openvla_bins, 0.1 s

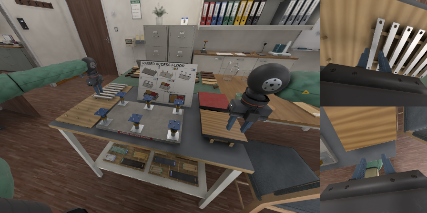R 309 88 434, 0 80 60, 97 15 -19, 42. L -468 -112 827, 0 80 60, 24 -58 78, 27. Base. Camera 453, 0 -80 -60

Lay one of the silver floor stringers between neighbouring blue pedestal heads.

128 128 128 128 128 128 97 128 135 133 128 128 128 62 128 128 128
